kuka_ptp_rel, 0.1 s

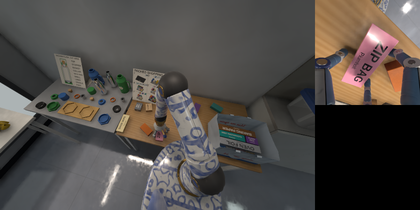R joints -43 47 0 127 8 5 -62, 313 234 29, 1 2 -100, -12 99 2, 104, tips 0 -60 147, 52 30 147, -52 30 147. Torso joints 575. Base. Camera 9 169 848, 55 14 -83, 26 -97 0

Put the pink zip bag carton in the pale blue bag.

GRIP(81.7)
SET_thumb({thumb_x 0.0, thumb_y -6.0, thumb_z 2.0})
SET_index({index_x 3.0, index_y 2.0, index_z 1.0})
SET_middle({middle_x -2.0, middle_y 2.0, middle_z 1.0})
